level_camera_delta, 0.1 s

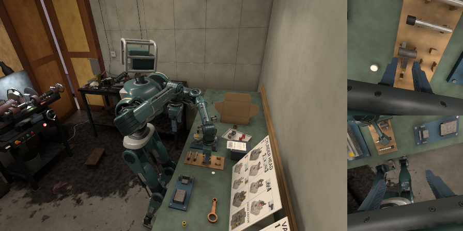R -14 568 869, -1 100 1, -29 1 -96, 80. L 160 833 885, 0 100 0, 29 0 96, 30. Base. Camera 882, -3 51 86, 100 6 0

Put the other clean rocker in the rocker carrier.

R500500500500500500500 L500510500 B500500500
